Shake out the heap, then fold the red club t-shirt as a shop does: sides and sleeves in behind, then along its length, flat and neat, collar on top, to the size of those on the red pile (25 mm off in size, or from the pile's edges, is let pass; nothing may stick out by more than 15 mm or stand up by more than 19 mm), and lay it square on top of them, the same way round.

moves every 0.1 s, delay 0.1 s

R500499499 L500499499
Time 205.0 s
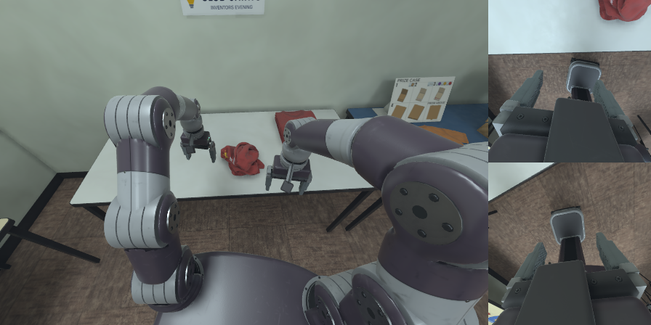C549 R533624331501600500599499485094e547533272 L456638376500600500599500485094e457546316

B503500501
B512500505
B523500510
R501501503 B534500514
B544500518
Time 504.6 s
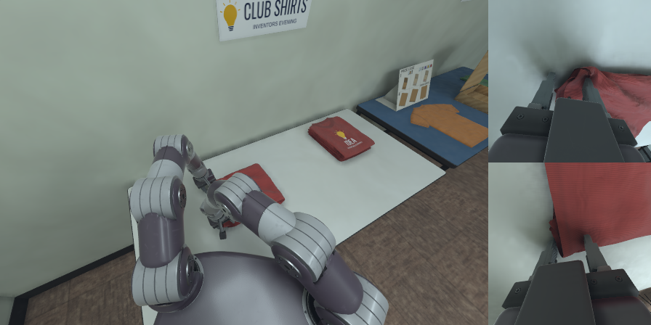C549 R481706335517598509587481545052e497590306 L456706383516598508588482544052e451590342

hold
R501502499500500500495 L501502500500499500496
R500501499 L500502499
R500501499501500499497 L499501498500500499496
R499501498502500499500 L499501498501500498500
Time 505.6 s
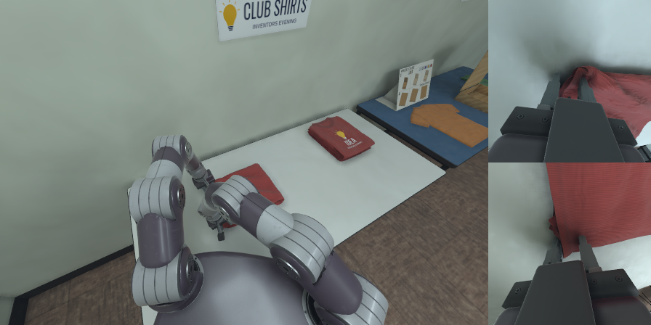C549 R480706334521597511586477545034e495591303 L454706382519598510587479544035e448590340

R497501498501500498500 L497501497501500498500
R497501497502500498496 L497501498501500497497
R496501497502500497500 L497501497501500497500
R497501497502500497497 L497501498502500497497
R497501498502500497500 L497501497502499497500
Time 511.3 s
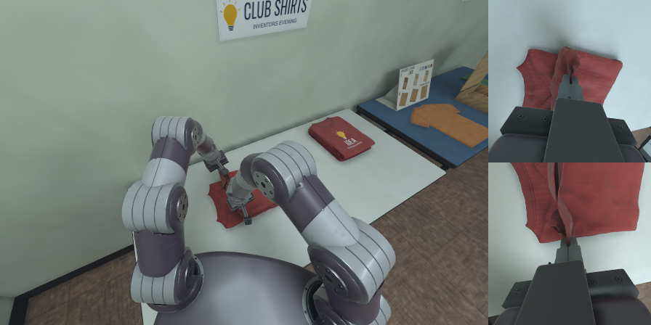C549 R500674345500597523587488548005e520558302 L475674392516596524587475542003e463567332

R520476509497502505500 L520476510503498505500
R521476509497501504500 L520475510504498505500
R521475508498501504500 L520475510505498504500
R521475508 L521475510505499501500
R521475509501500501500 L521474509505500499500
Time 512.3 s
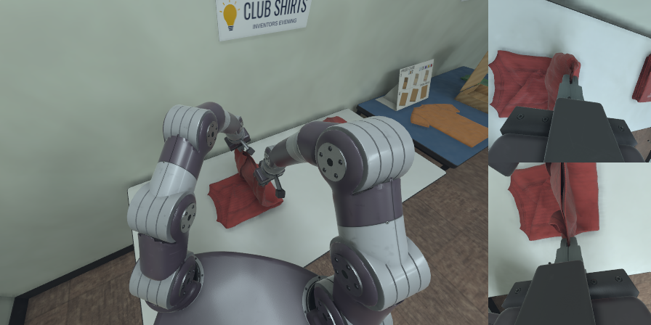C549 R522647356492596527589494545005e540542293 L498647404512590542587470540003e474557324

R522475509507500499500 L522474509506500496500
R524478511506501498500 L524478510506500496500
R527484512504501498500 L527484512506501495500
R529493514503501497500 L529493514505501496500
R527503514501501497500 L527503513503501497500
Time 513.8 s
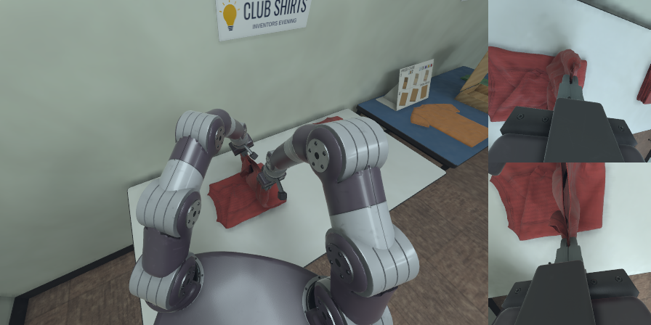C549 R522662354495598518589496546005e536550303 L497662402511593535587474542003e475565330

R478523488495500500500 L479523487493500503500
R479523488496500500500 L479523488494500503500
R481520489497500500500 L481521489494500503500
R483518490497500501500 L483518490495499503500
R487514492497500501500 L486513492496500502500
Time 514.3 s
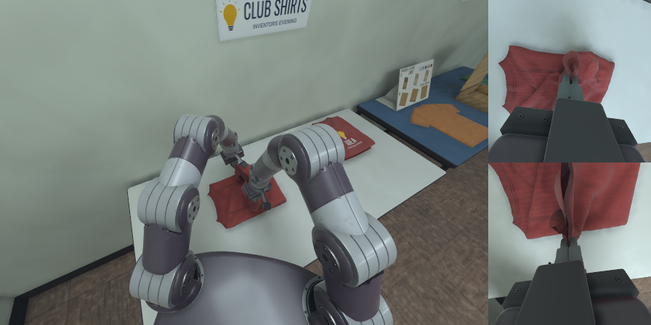C549 R511674349496599511589498546005e528558308 L486674396506597524588484544003e472570334

R490512493 L489511493497500501500
R494506496 L494506496498500501500
L499501498499500501500
hold
hold
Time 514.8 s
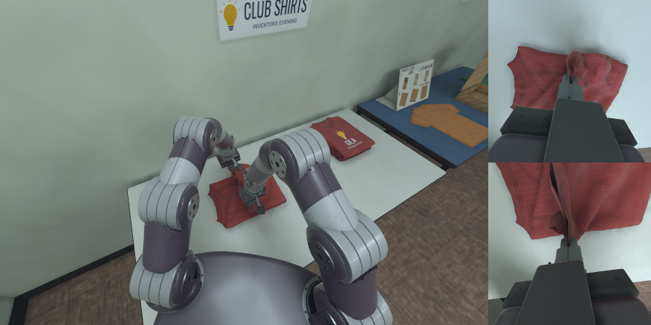C549 R508678347496599509589499546005e525560309 L483678395504598520588487545003e471572335

hold
R500499499
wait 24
R502494499 L502494500501500500500
R503488500501499501500 L504488501502500500500
R504484501 L506484501503500499500
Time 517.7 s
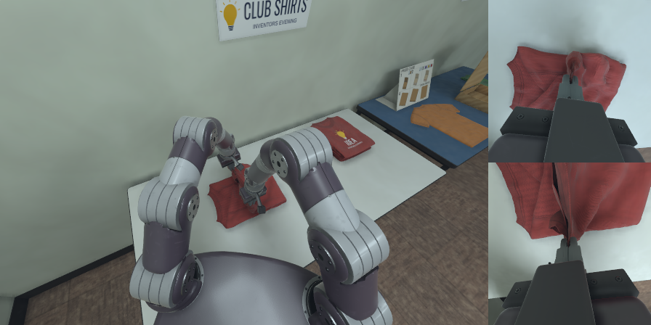C549 R509675347495599510589499546005e526558308 L484675395504598522588486545003e472570334

R505482501502500501500 L507482502504500499500
R507479502503500501500 L508479503504500499500
R508476503503500502500 L509476504504500499500
R508476503503500502500 L510475504505500499500
R508476504504500501500 L511476504505500498500
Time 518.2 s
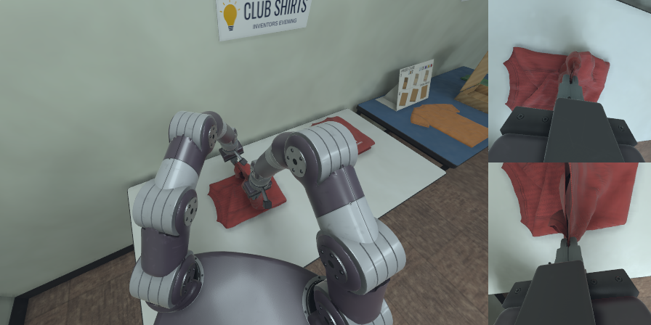C549 R512664349493599515589499546005e532551302 L488664397507595530588481543003e472563329

R510476504504500501500 L511476505505500498500
R510477504504500501500 L510477505505500498500
R509479504503500500500 L510479504505500498500
R508482503503500500500 L509481503505500498500
R507485503503500501500 L508484503504501498500
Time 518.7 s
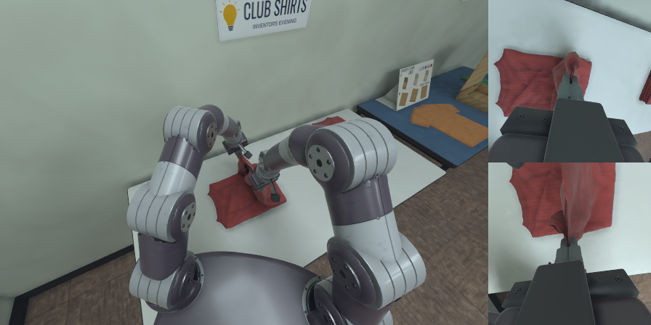C549 R517652352492597522589497546005e537544295 L494652400510592538587473541003e473558324

R506487502 L506487502503500499500
R504493501501500500500 L503493501
L501497500
hold
R499499499
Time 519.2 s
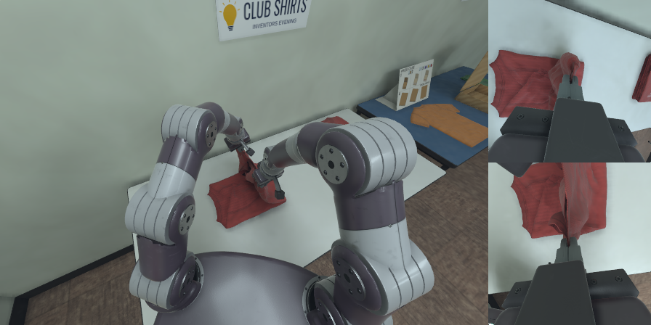C549 R519649353491597524589496546005e538543294 L495649401511591541587471541003e473557323

hold
hold
R500499498
L499499499
hold
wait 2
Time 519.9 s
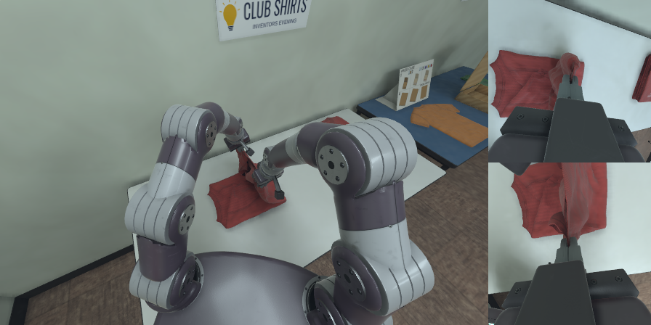C549 R519649353491597524589496546005e538543293 L495649401511591541587471541003e473557323

hold
R495500497500501501500 L495501496500501500500
R491502495 L490502493499501501500
R488505493 L487505492497500502500
R487509493499500501500 L486510492496500502500
R487516493497500501500 L487516492496500502500
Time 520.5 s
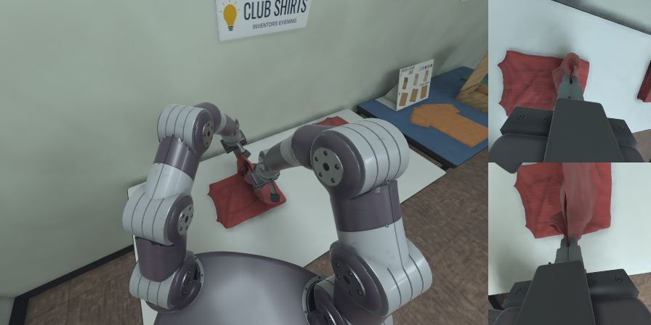C549 R514652351491597524589497545005e536544294 L490652399509592537588475541003e471557324

R487521492496500500500 L488520493495500502500
R488522492496500499500 L489522493495500502500
R488521493496500499500 L489522493496500502500
R488522492496500499500 L488522493496499502500
R488522492496500500500 L488521492495499502500
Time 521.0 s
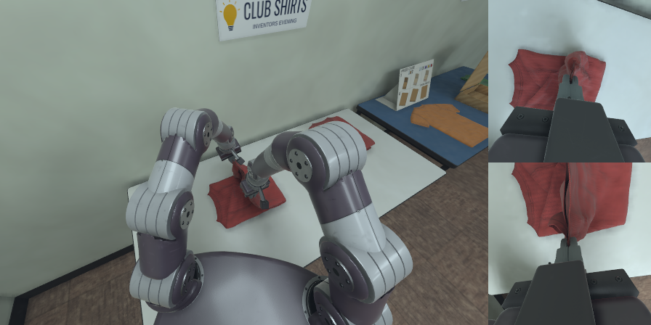C549 R507664347493599516589499545005e529551301 L483664395506596529588481543003e470562328

R488522492496500500500 L488521492495500502500
R487521493497499499500 L488521493495500501500
R488520492497499499500 L488521493495500501500
R487521492497500499500 L488521492495500502500
R487521492497500499500 L488521492496500502500
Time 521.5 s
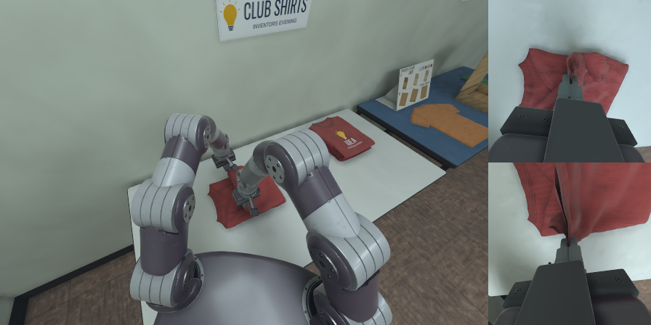C549 R500677343496599509589500546005e521560306 L477677391503598519589488545003e468569334

R488521492497500500500 L488521493496500501500
R488521493498500500500 L488520493496500501500
R488521493498500500500 L489521492496500501500
R488521492498500499500 L489521493496500501500
R488521492498500499500 L489521493497500501500
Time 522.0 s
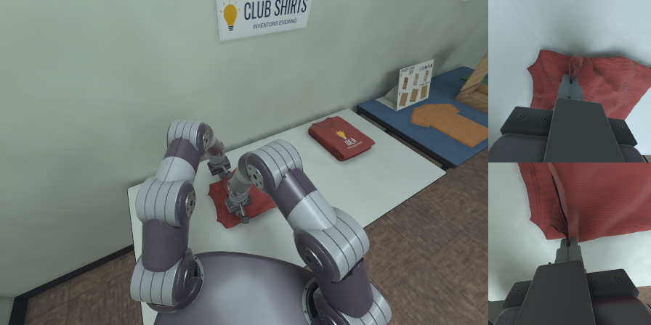C549 R493689340498600504589500546005e513570310 L470689388502599511589493545003e465577338

R489521493 L488521492497500501500
R489521493499500500500 L488520493496500501500
R490519493498500500500 L490519494496500501500
R491516494 L492517494497500501500
R493513495499500500500 L493513495498500501500
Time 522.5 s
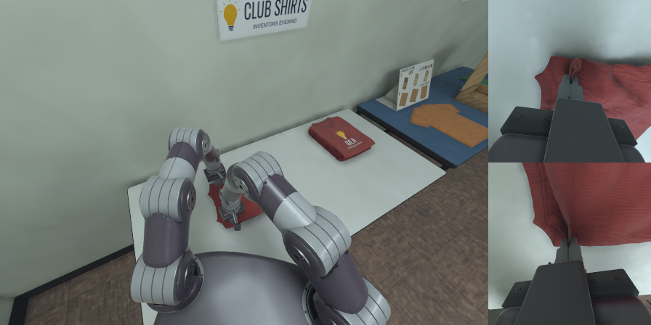C549 R487700336499600501589500546005e506580311 L464701385501600504589498546003e462586342

R495510495 L495510496498500500500
R497505497500500500500 L497505497
hold
R500500499
L501499499
hold
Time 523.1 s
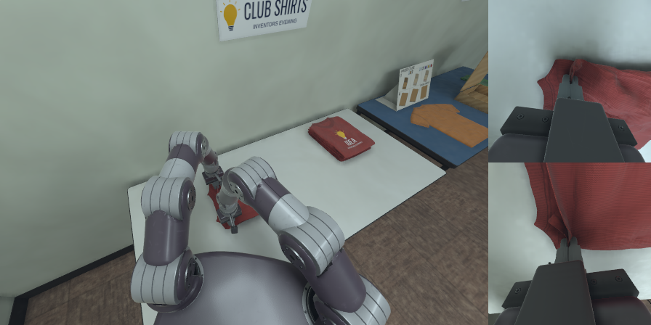C549 R485703336500600501589500546005e504583311 L462704384501600502589498546003e461589343

hold
hold
L501499500
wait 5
R499499498500500499510 L499498498500500500506
R498499497500500499515 L498498497500500500516
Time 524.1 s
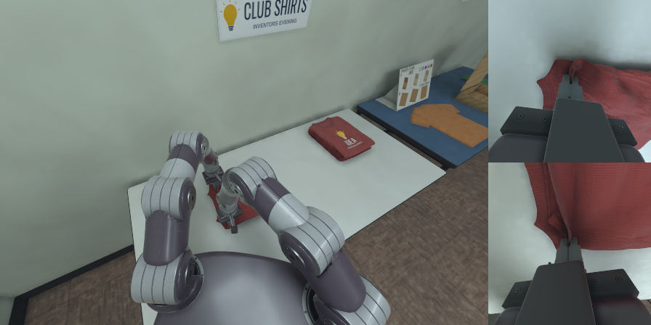C549 R485703336501600501589499546008e504583311 L462704384501600502589498546008e461589343

R497498497500500499500 L497498497500499499500
R496497496501500498515 L496497496500499498515
R495498496501499497500 L495497496500500498500
R494498496501500497514 L494497497501500497515
R494498497502500496500 L494498498502500495500
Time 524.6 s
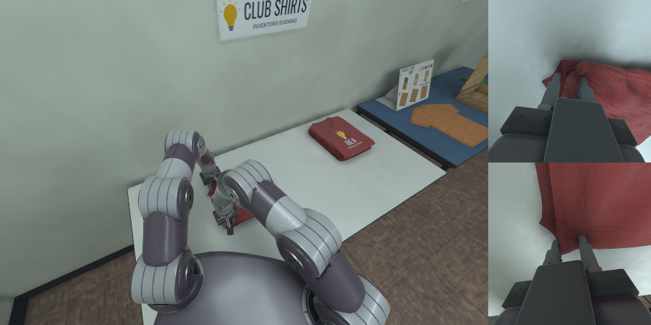C549 R483702334505600502589495546049e501583309 L459703383505600503588495546049e458587342

R494499499503500495508 L493499500503500494509
R497501501503500495500 L495500503503500495500
R499503503503500496500 L497501504503500496500
R501505502502500497500 L500503503502500497500
R501505500 L501504501
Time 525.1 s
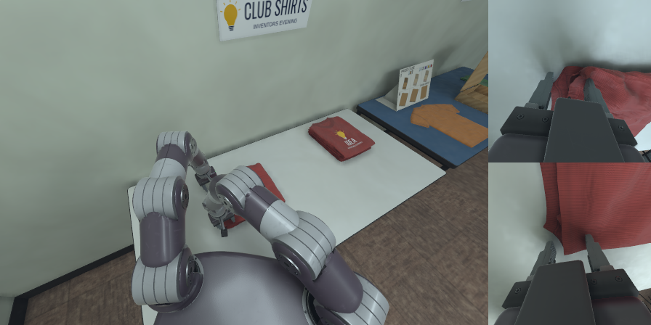C549 R481704335514599507588485546057e498587307 L457704384513599507588485546058e453589342

R500504498 L501504499
R500503498 L500503499
hold
R501500500 L501500499
L501499499
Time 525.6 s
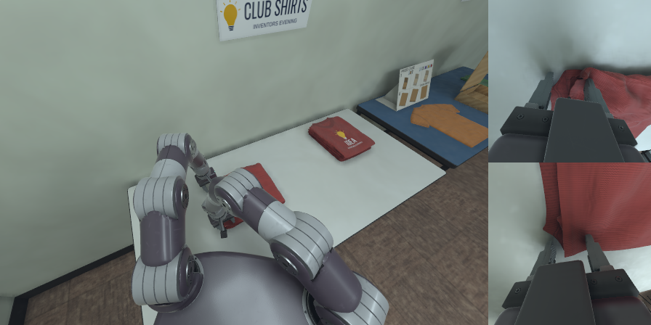C549 R481706335514599507588485546057e497588307 L457706384514599507588485546058e453590342

hold
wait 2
R500500499 L501500499
R501502499 L501501499
R501502499 L501502499
R501501499
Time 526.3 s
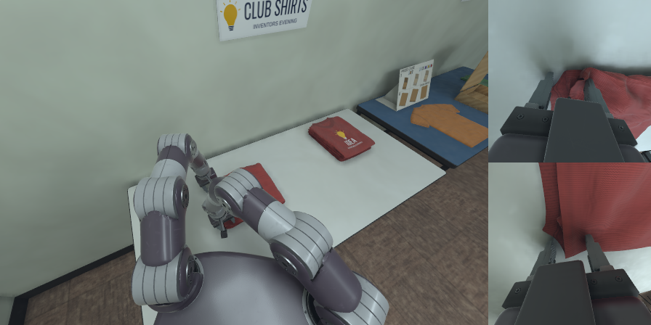C549 R481706335514599507588485546057e497589307 L457706384513599507588485546058e453591342

R500501499
hold
L500501499
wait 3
R500500499501500498500 L501502499499500500500
R501500499503500496495 L501502499499500500494
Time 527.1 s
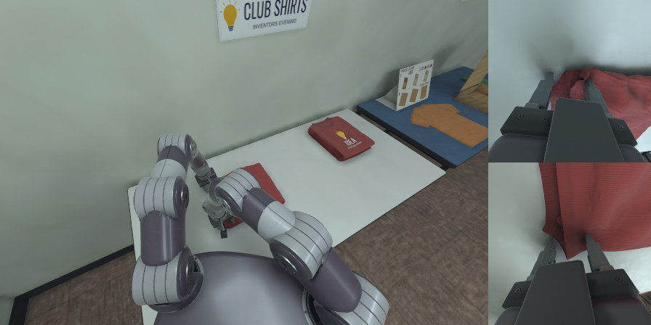C549 R481707335514599507588484546057e496589307 L457706384513599507588485546058e452591343

R502501500503500496500 L502502500
R503501501502500497495 L503501500500500499494
R504502501501500497500 L504501501501500498500
R504501501501500497494 L504501501501500498495
R505502502502500497500 L505501501501500498500
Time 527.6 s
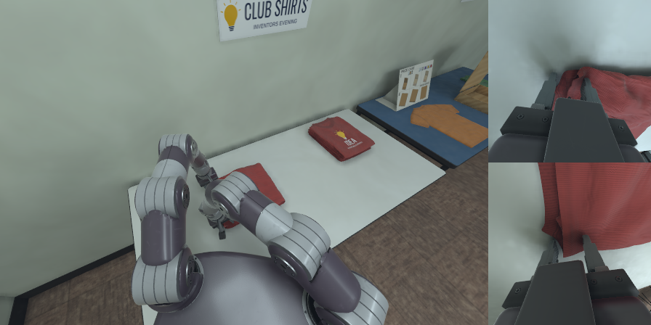C549 R482706336521597510586477545041e496590306 L458706385514599507587484546041e453591343

R505502502502500497495 L505501501501500498494
R505502502502500497500 L504501501501500497500
R505501502503500496494 L504501502502500497495
R505502502503501495500 L504501502502500497500
R505501502503500495495 L505501502502501496494
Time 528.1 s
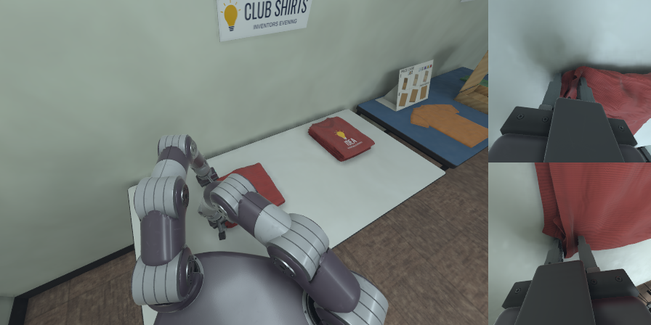C549 R483706337526596514585471544031e494591305 L459706386518598509587480546032e452592343

R505502503503500494500 L505501502502501495500
R504502502504500494495 L504501502502500495494
R504502502504500493500 L504501502502500495500
R505502502504500491494 L504501502503500495494
R506502502506500490500 L505501502503500493500
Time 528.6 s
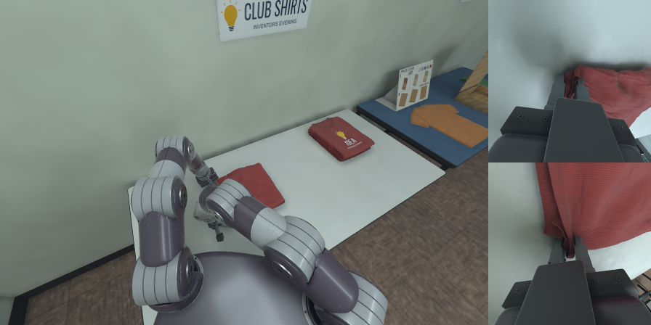C549 R485706338537591519581459542016e491595303 L461706387526596513585471544016e450593342

R505502502507500489495 L504501502504500492494
R505503502505500490500 L504501502505500490500
R504503501503500493494 L504501501506500489494
R505504501502500497494 L504502502505500491494
R504504501 L503502502503500494500
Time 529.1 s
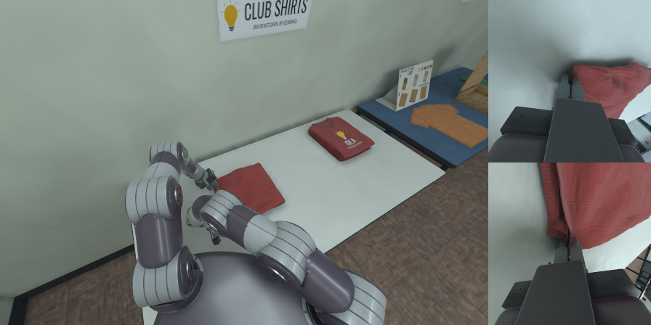C549 R486706338551582526573443538008e488601300 L462706387541589521579454541007e445597339

L502502501501500497500
hold
L502502500500500500500
R503504500499500500500
hold
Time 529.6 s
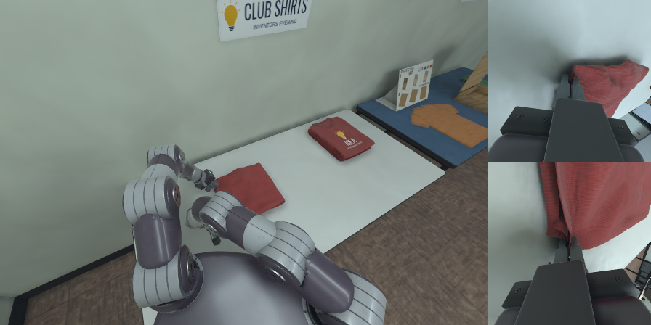C549 R486706339551582527573442537008e488601300 L463706388545586523577449540007e444598338

hold
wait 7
R504500501498500502500 L503498501499500501500
R506495502497500505500 L504493501498500503500
R506489502496500507500 L504488501498500504500
R506485501496500508500 L504484500498500505500
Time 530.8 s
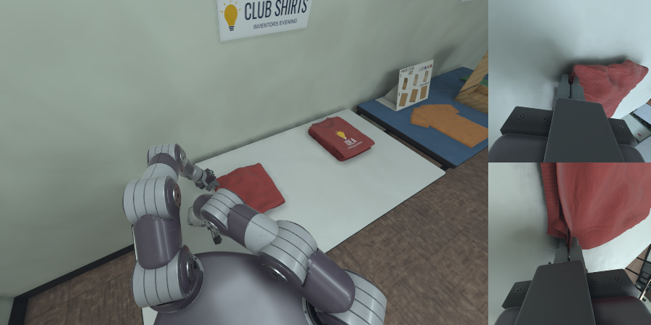C549 R487704339547585525575447539007e491596301 L464704387543588521578452541007e446594338

R505483500496500508500 L503482500498500505500
R505483501496500507500 L503483500497500505500
R504485501496500506500 L503486501497500504500
R503489501497500505500 L503489501498500503500
R502494500 L502493500
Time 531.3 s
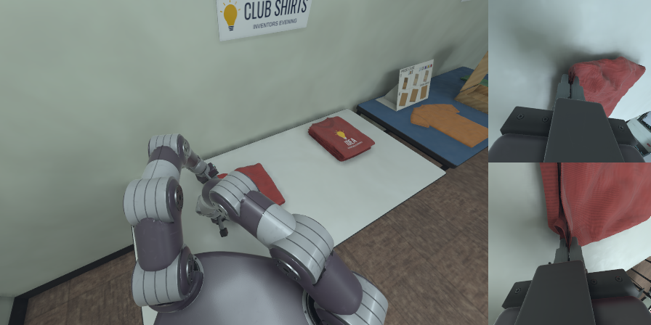C549 R489696340535592518581460543007e497584304 L465696388535592517582461543007e450586338

R501497499500501501500 L501497499500500501500
hold
hold
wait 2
R502500499
hold
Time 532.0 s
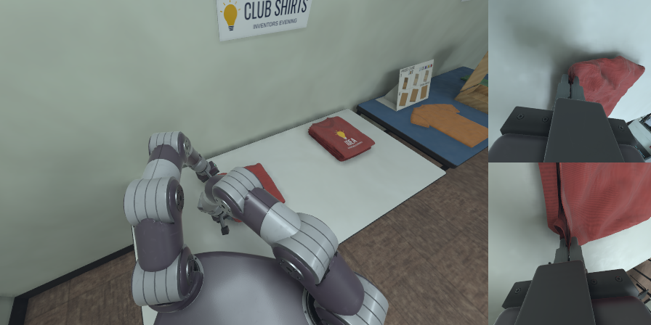C549 R489695340534592518582462542007e497583304 L465695388534593517582462543007e450585338

hold
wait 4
R501498499 L501497499
R501492499e498492503 L501492499e499492503
R501485499e498484503 L500484499e499484503
R500479499e499480502 L500478499e499479502
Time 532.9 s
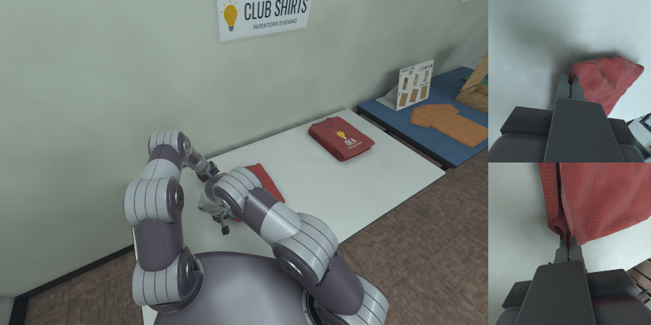C549 R490696340534592518582462542007e497582304 L465695388534593517582462543007e450584338

R500474499e501475501 L501473499e500476500
R501470499e502472500 L501470499e500473499
R501473499e501475500 L501473499e499475500
R501475499e501476501 L500474499e499477500
R501477499499500500500e500478501 L500476499e499478500
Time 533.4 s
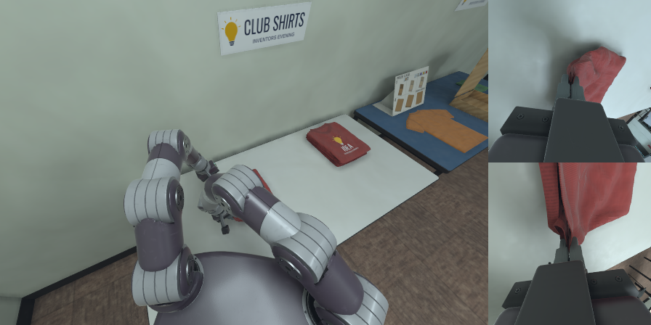C549 R490694340534592518582462542007e497580304 L465694388534593517582462543007e450582338

R500478499e500479501 L501478499e499479501
R501479499e500480500 L501480499e500481501
R501483499e499483501 L501482499e499484501
R501490499e499490501 L501489499e499490502
hold
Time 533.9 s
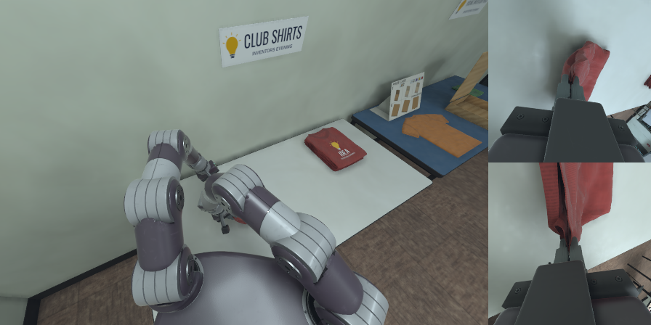C549 R490695340534593517582462543007e497582305 L465695388534593517582462543007e450584339

hold
R500498499
hold
hold
hold
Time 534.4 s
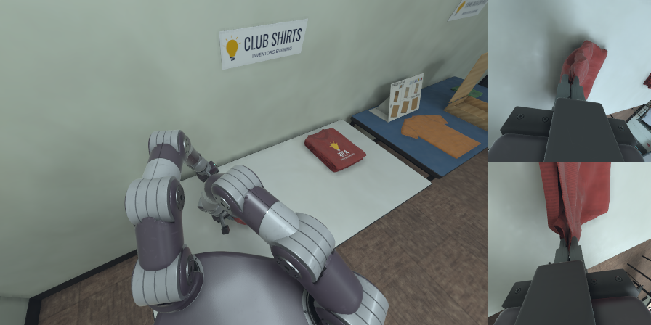C549 R490695340534593517582462543007e497582304 L465695388534593517582462543007e450585339

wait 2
R504493500500499502500 L504493500500500501500
R507487501500499505500 L508486501500500503500
R510482502500499507500 L511482502500500504500
R512479503500498507500 L512479503500499505500
R514476504499498508500 L513476503499499506500
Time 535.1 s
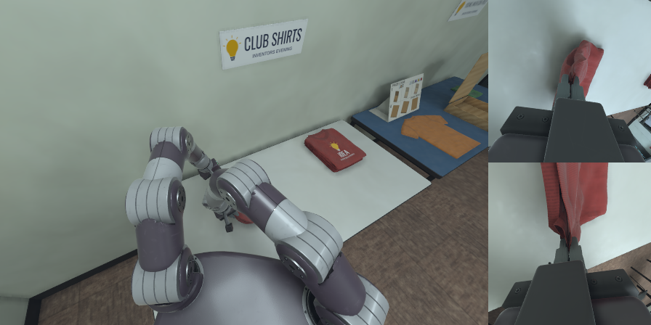C549 R493689341526595518584469544007e503573305 L468689389529594517583466543007e455578337

R515474503498498509500 L513474502499499507500
R515472502498497509500 L511472500500499507500
R516472501499497509500 L509472498500499507500
R516472500498497508500 L506472495500498507500
R516472499497496507500 L504471492500496507500
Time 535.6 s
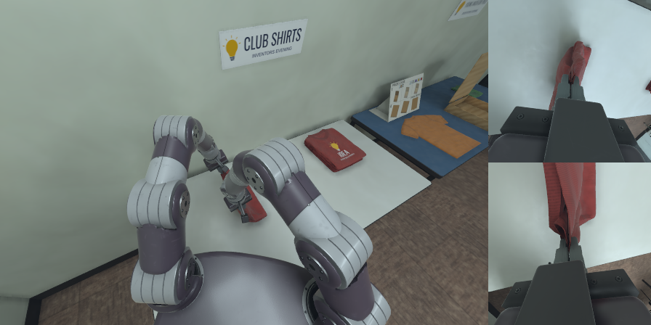C549 R500675342508598516586485549007e518558303 L474675390517597517586477545007e462566333

R516472498497495507500 L503471490500494506500
R516472497498493507500 L503472488500492506500
R517472496499491505500 L504472486501490504500
R518474494499490502500 L505473483501488502500
R520474493501489500500 L506474480500487500500
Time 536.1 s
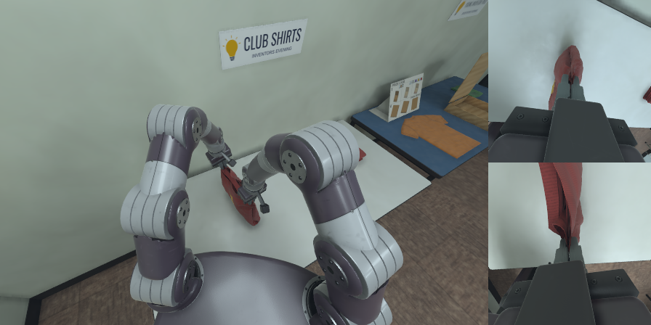C549 R509660341495599512580496560007e531546296 L475660384505598520580484558007e466554322

R522477492502488499500 L506477478500487498500
R523480491502487498500 L507480475499487496500
R524482491502486498500 L507482473499487496500
R523485491502487497500 L507484471499487497500
R522487490502487497500 L507486469498487497500
